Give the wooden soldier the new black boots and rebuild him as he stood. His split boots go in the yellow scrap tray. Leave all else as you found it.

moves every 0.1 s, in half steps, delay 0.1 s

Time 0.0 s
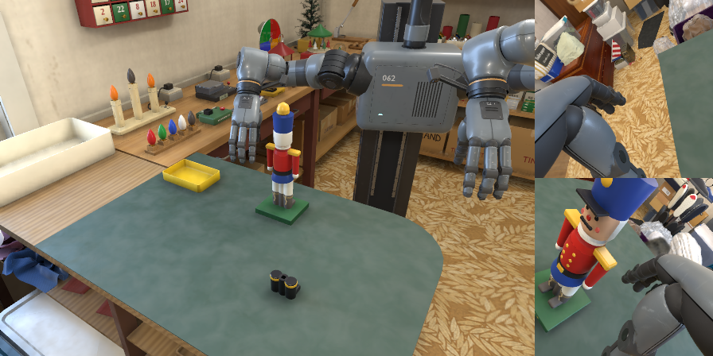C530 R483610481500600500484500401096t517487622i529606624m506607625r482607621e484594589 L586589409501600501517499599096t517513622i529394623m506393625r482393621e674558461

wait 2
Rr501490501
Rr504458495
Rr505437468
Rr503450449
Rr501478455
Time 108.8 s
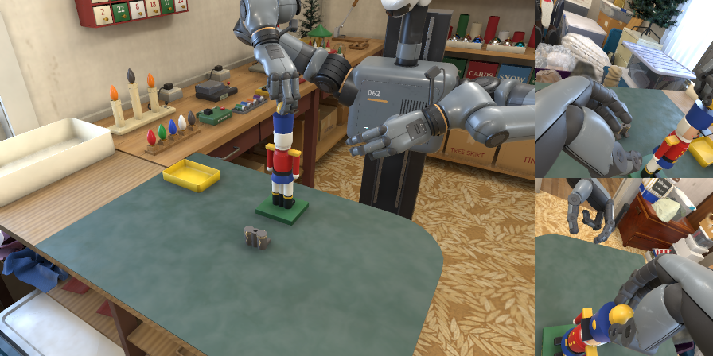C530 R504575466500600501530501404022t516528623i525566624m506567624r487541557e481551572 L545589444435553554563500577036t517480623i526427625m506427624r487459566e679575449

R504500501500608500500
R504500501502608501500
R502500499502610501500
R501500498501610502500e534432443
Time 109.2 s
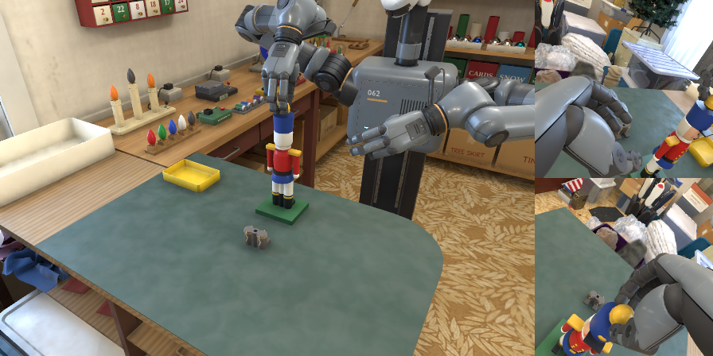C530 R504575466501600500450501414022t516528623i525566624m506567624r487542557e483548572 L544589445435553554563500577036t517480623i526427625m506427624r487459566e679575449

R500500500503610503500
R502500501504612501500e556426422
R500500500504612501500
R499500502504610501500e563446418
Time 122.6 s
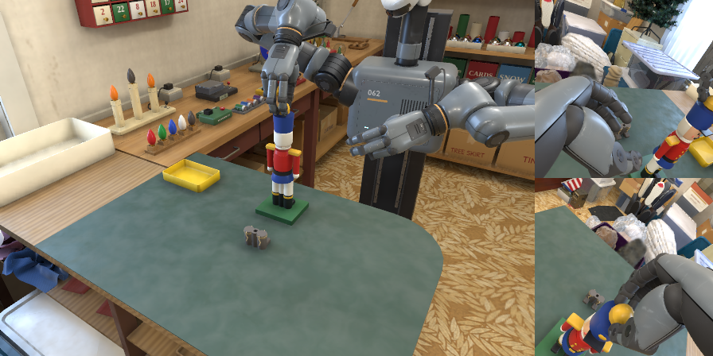C530 R504576466501600500450501414022t517528623i525566624m506567624r487541558e483547571 L545589444434553554563500577036t517480623i526427625m506427624r487459566e679575449

R501500498502610501500
R500500500502612501500e555434417
R500500500502610501500e567434421
R500500500501610502500
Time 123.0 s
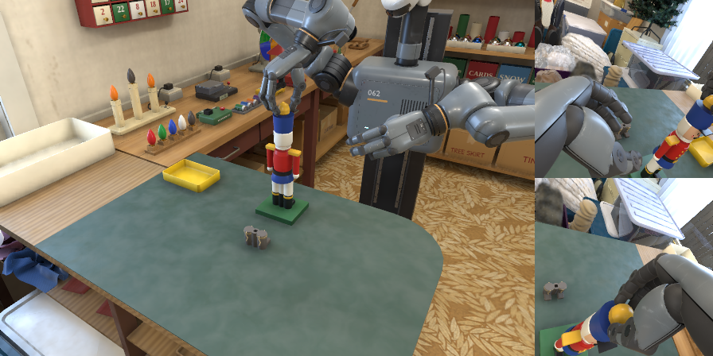C530 R504576465501600500402501479022t517527623i525566624m506566624r487542557e492534556 L545589444434553554563500577036t517480623i526427625m506427624r487459566e679575449

R500500500501604502500t501511497i500494499m500494498e559466425
R500500500502582501500t500504499i500498499m500498499 L500500500
R499500502500552500500t500499500i500501500m500501500e534486468
R499500502500510500500t500499500i500501500m500501500
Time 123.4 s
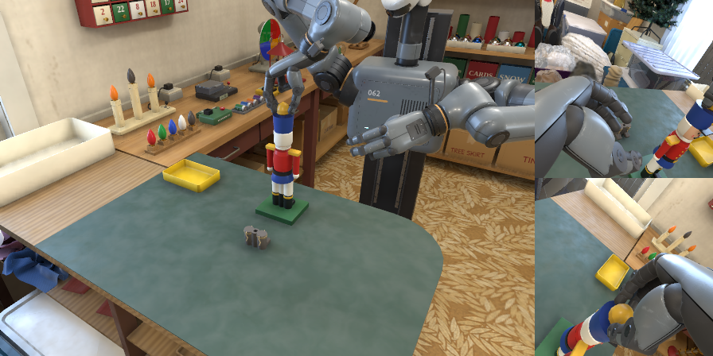C530 R504576465500600500414500551023t517527623i525566625m506566624r487542557e504526540 L545589444434553554563500577036t517480623i526427625m506427624r487459566e679575449

R501500502500468500500t500498500i500502500m500502500
R501500502500428500500t500498500i500502500m500502500
R502500501498404499500t500497500i500503500m500503500e452522570
R501500502498394499500i500503500
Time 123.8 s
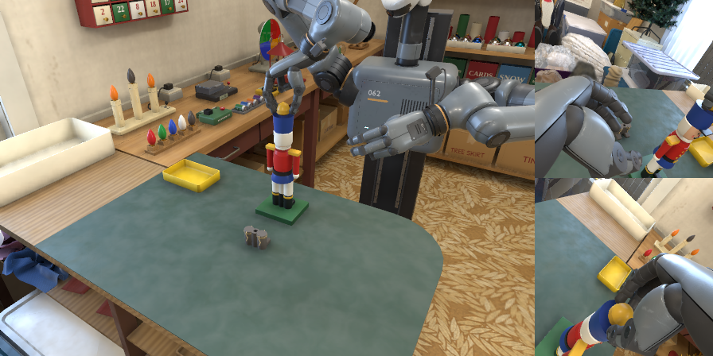C530 R504576465500600500406500534028t517525623i526569625m506569624r487542557e502526544 L545589444434553554563500577036t517480623i526427625m506427624r487459566e679575449

R501498502498390499500m500502500r500499503
R501500502500390500500t500499500r500499505
R499500502500392500500m500501500r500499505
R499500502498392499500t500499500r500499506
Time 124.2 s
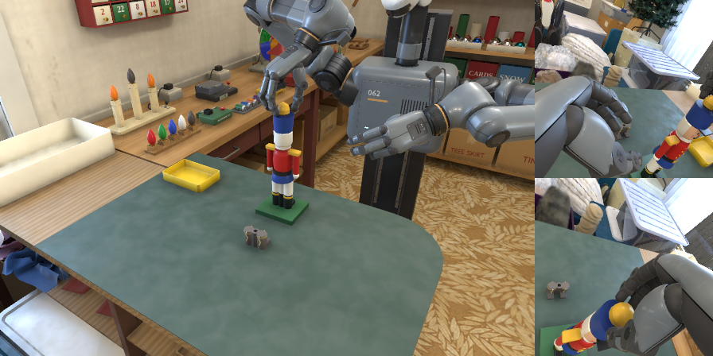C530 R505576466500600501411500454032t517523623i526572625m506571625r487541560e489537561 L545589444434553554563500577036t517480623i526427625m506427624r487459566e679575449

R499500502499392498500r500499505 L500500500
R499500502499390498500
R498500501498392499500
R496500501498392499500e497510510
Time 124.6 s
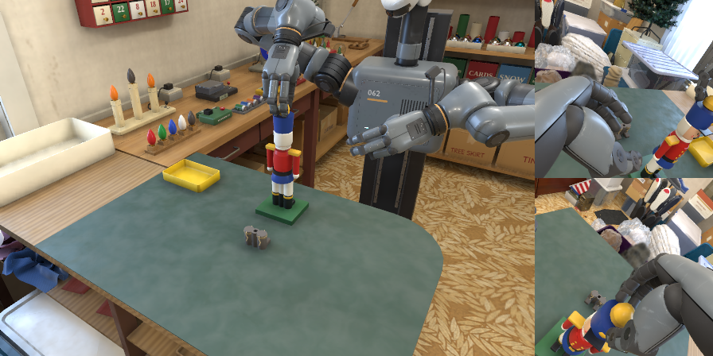C530 R504576466499600500484500401033t517522623i526572625m506572625r487540566e481553575 L545589445434553554563500577036t517480623i526427625m506427624r487459566e679575449

R496498499501392498500 L500500500
R498498499501392498500
R498500499501392498500t500502500i500497500m500497500
R499500498501392498500t500504500i500495500m500495500
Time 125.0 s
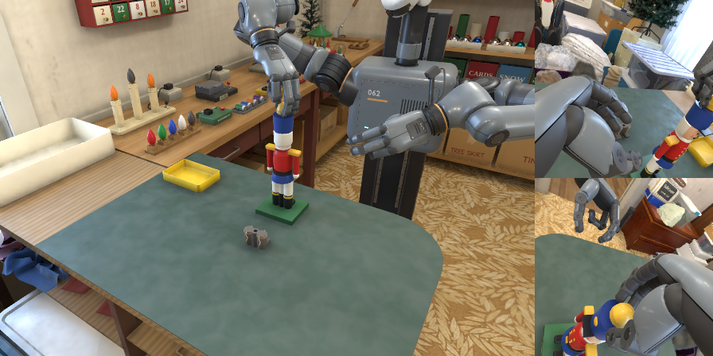C530 R504576467499600500553501415033t517522623i526572625m506572625r487540566e481551571 L545589445434553554563500578036t517480623i526427625m506427624r487459566e679575449

R501500498501396498500m500495500e509472413
R501500498501416498500t500504500i500495500m500501500
R500500500500444500500i500499500m500502500
R499500502500472500500t500501500i500499500m500498500
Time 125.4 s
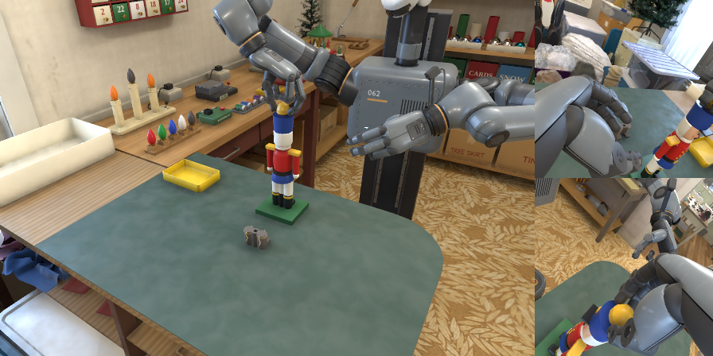C530 R504576466500600500597500474026t517525623i525567625m506568625r487540566e483546555 L545589444434553554563500578036t517480623i526427625m506427624r487459566e679575449

Rt500507499i500496499m500494499r500500499
Rt501512497i499493498m500491497r500500497
Rt501514496i499492498m500492497
R500498500500504500500t501510498i500494499m500494498r500500497
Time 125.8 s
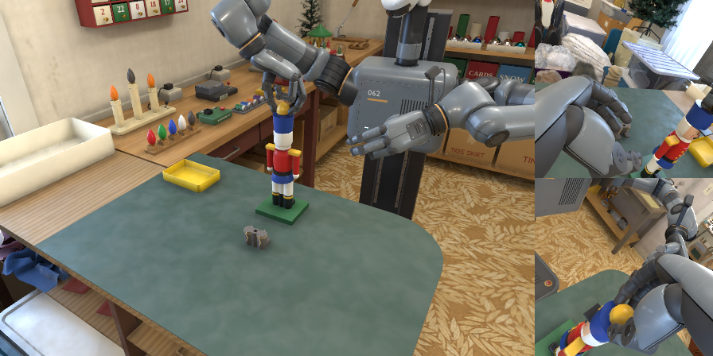C530 R504576466500600500599500486023t517527623i525566625m506567625r487540565e483545551 L545589444434553554563500578036t517480623i526427625m506427624r487459566e679575449

R500498500500520500500r500500497
R500498500500540500500r500500497
R500498500500570500500r500500497e496506563
R501498502500596500500
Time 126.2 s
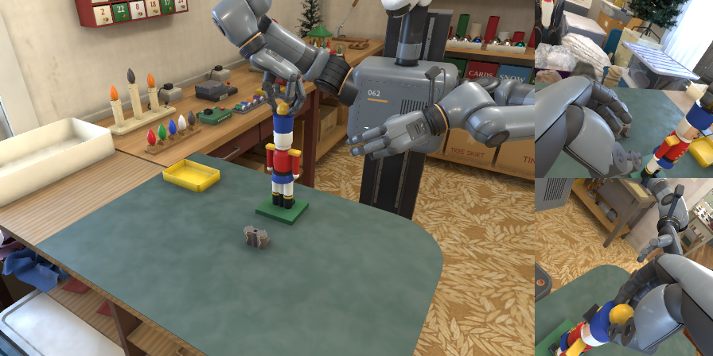C530 R504576466500600500594500465022t517527623i525566625m506567625r487540561e482546559 L545589444434553554563500577036t517480623i526427625m506427624r487459566e679575449

R501498502500608500500t501510497m500493498r500501497
R502500501500608500500t501512497i499493498
R502500501500606500500t502513496i499492497m500491497
R502498501500608500500t502514496r500501499
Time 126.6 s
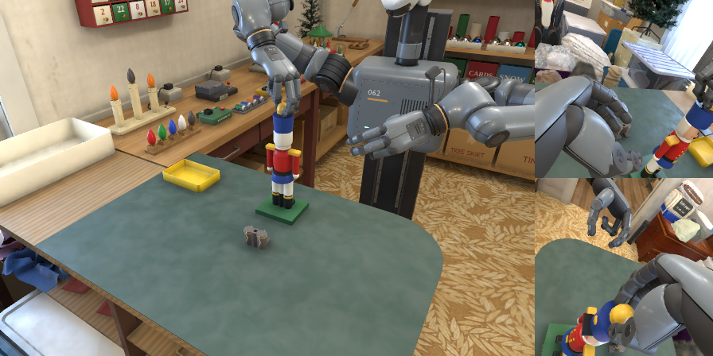C530 R504576466500600501548501412022t517528623i525566625m506567625r487541558e481551572 L545589445434553554563500577036t517480623i526427625m506427624r487459566e679575449

R502500501500610500500e506494508
R502498501502610501500r500502499
R502498501501608502500
R500500500501610502500e528438450
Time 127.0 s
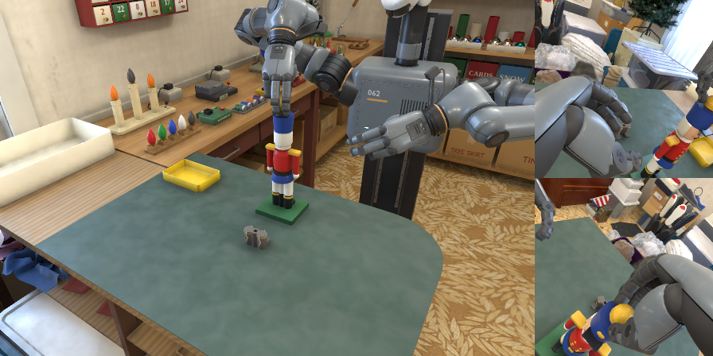C530 R504576466501600500468501405022t517528623i525566624m506567625r486542557e482550573 L545589444434553554563500577036t517480623i526427625m506427624r487459566e679575449

R500500500502610501500
R499498502502610501500e551424427
R499500502503610503500
R499500502503612503500
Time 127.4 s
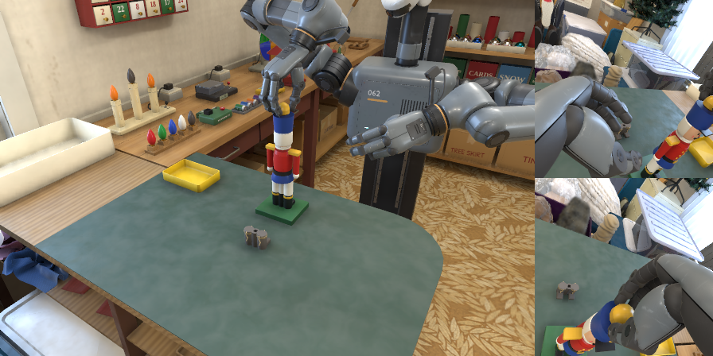C530 R504576465501600499409501459022t517528623i525566624m506567625r486543556e490536561 L545589444434553554563500577036t517480623i526427625m506427624r487459566e679575449

R498500501504610501500e563454418
R498500501502604501500t501511497i500494499m500494498
R499498502502582501500t500504500i500498500m500498500
R499498502500554500500t500499500i500501500m500501500
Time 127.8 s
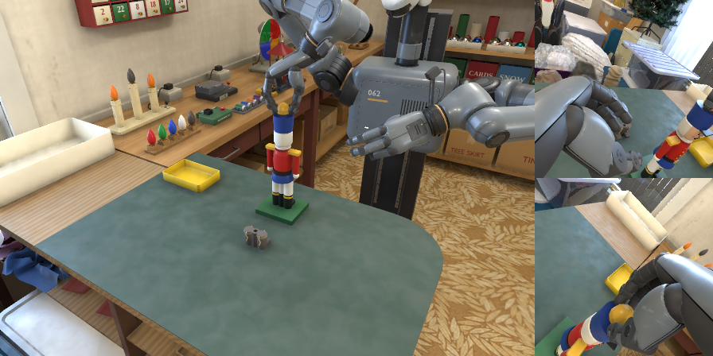C530 R504576465500600500408500538022t518527623i525566624m506566625r486543556e502526543 L545589444434553554563500578036t517480623i526427625m506427624r487459566e679575449

R499500502500508500500t500499500i500501500m500501500
R501500502500466500500t500499500i500502500m500502500
R501498502500430500500t500498500i500502500m500503500e470510550
R502500501498404499500t500497500i500503500m500503500
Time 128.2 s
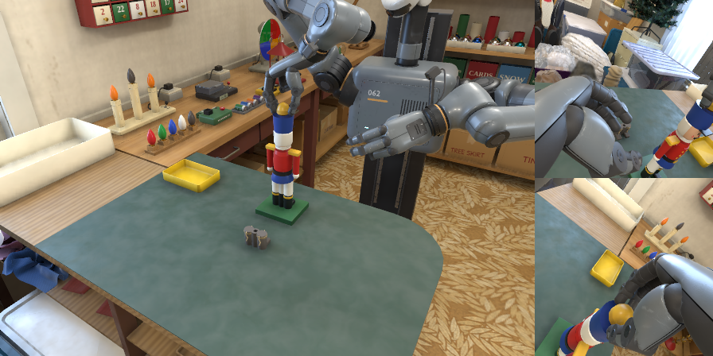C530 R504576465500600500413500549026t517525624i525568625m506568625r486543556e504526541 L545589444434553554563500577036t517480623i526427625m506427624r487459566e679575449

R504500501498392499500
R501500502498390499500i500502500m500502500r500498504e440548583 L500500500
R501500502498392499500r500497506 L500500500
R501500502498390499500t500499500i500501500r500497507
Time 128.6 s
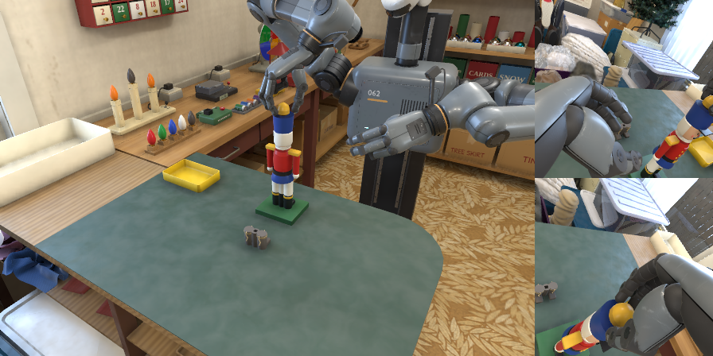C530 R504576466500600500404500474032t517523624i526571625m506571625r486543557e492533557 L545589444434553554563500577036t517480623i526427625m506427624r487459566e679575449

R501500502498390499500r500499506
R499500502498392499500r500500504
R498500501500392500500
R498498501500392500500r500500501
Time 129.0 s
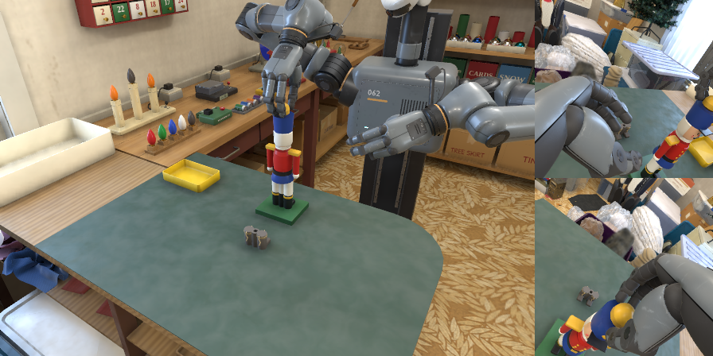C530 R505576466500600500454500411033t517522624i526572625m506572625r487540565e483548572 L545589445434553554563500577036t517480623i526427625m506427624r487459566e679575449

R498498499499392498500r500500501e498510508
R496500499499392498500
R496498499499392498500
R498500501501392498500t500503500i500497500m500496500 L500500500
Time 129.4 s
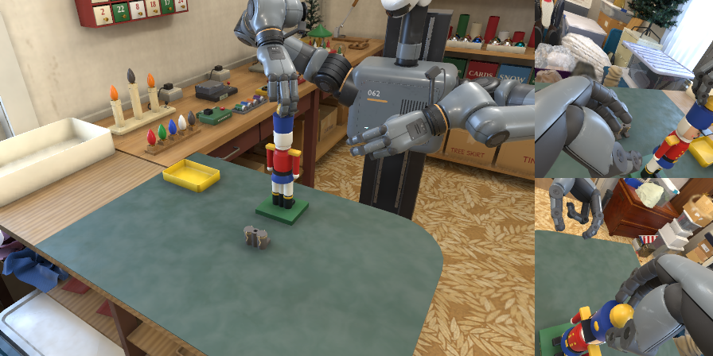C530 R504576466499600500535500406033t517522624i526572625m506572625r487540566e481552574 L545589445434553554563500577036t517480623i526427625m506427624r487459566e679575449

R498500499502394499500t500505500i500495500m500494500e506468425
R501500498502396499500m500494500
R501498498501416498500t499504500i500500499m500500499
R500500500501444498500t499504500i500501500
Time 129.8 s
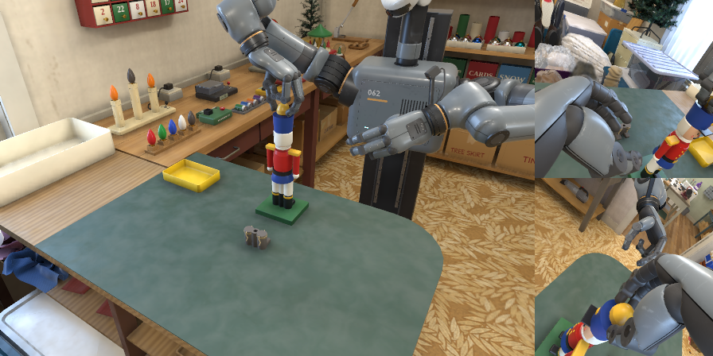C530 R504576466499600500592501461026t517526624i525568625m506568625r487540567e482546558 L545589444434553554563500578036t517480623i526427625m506427624r487459566e679574449

R499500502500472500500t500505499i500497500m500496499e507492473
R499500502500492500500t501510497i499493499m500492498r500500497
R502498501t501511497i499492499m500491498
Rt501509498i500495499m500493498r500500497
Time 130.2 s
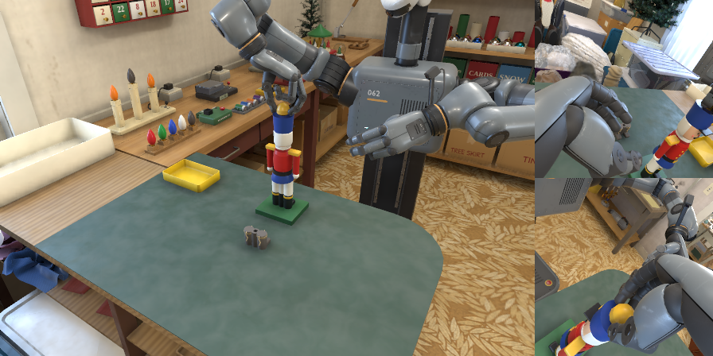C530 R504576466500600500599500487023t517528623i525567625m506567625r487540566e483545551 L545589445434553554563500577036t517480623i526427625m506427624r487459566e679575449

Rm500494498r500500497
Rr500500497
Rr500500497
R499496502
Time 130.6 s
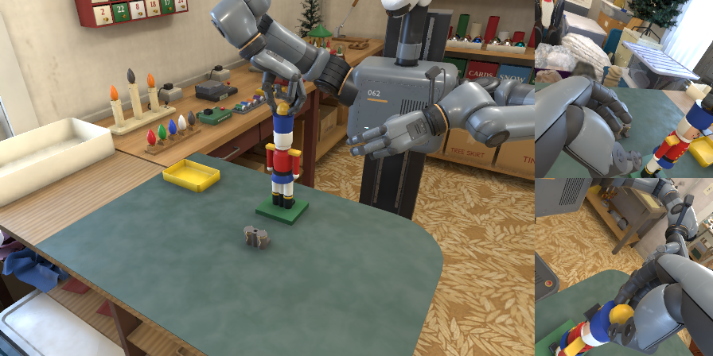C530 R504576466500600500599500487022t517527623i525566625m506567625r487540562e483545551 L545589444434553554563500577036t517480623i526427625m506427624r487459566e679575449

Rr500501497
Rt501510497
Rt501512497i500495499m500493498r500501498
Rt501513496i500494498m500492497r500501499
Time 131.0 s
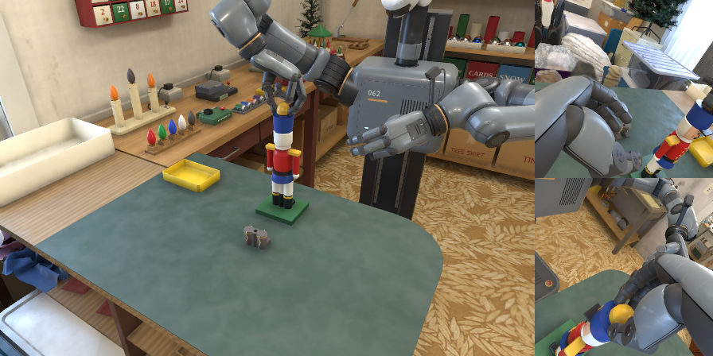C530 R504576466500600500599500486022t517527623i525566625m506567625r487541558e483545551 L545589444434553554563500577036t517480623i526427625m506427624r487459566e679575449

R500496500500508500500t501514496r500501499
R500496500500520500500r500501499
R501496502500536500500
R501496502500554500500
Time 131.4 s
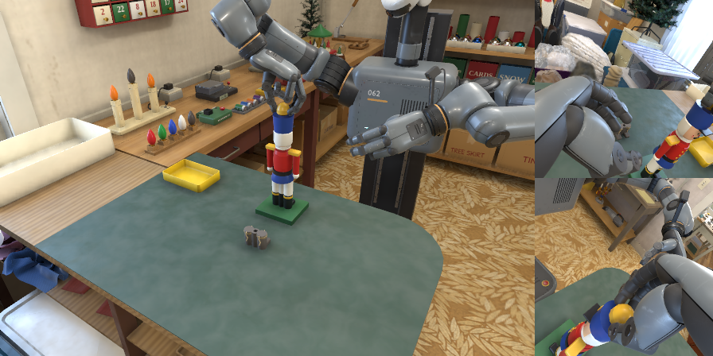C530 R504576466500600500598500479022t517528623i525567624m506567625r486542557e483545553 L545589444434553554563500577036t517480623i526427625m506427624r487459566e679575449

R502496501500572500500
R502496501499588502500e497516572
R501496502500596500500
R502496501500598500500
